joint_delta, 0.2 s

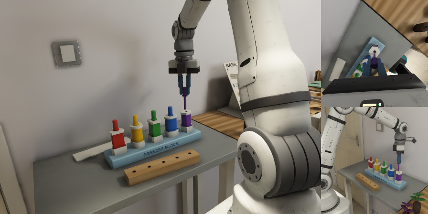R joints 23 18 100 0 61 31, 525 -198 203, 0 0 -100, -81 -59 0, 16. Torso joints 453. Base. Camera -94 346 409, 79 -54 -31, -58 -81 -6

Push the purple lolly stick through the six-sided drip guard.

R503506491499501497493 B500500500
